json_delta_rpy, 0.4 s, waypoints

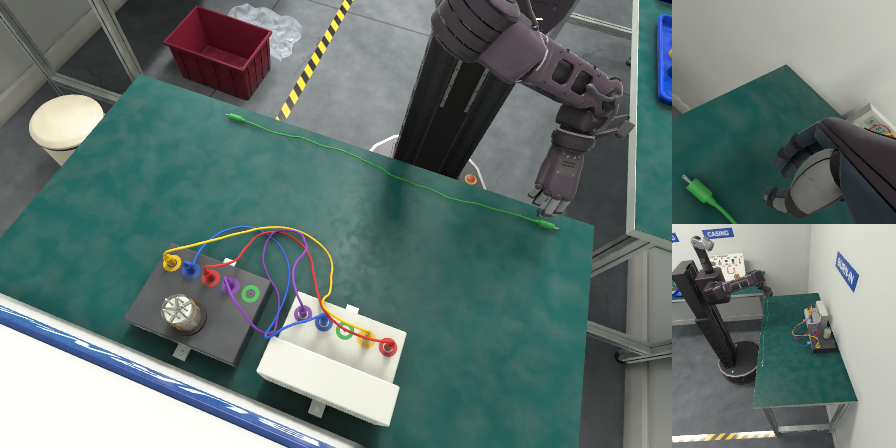R 430 125 99, 2 6 -100, 100 -5 1, 17, tips 13 25 104, 20 54 105, 5 54 105, -8 34 55, -18 33 50. Base. Camera 876 -210 713, -44 -5 -90, -23 97 6

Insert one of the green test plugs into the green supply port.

{"arm": {"position": {"x": -20.3, "y": 22.7, "z": -48.8}, "rotation": {"roll": 0.9, "pitch": 0.7, "yaw": -1.2}, "grip": 0.22, "thumb": {"thumb_x": -0.2, "thumb_y": -0.1, "thumb_z": 0.1}, "middle": {"middle_x": 0.0, "middle_y": -0.1, "middle_z": 0.0}, "little": {"little_x": 0.2, "little_y": 0.0, "little_z": 0.1}}}
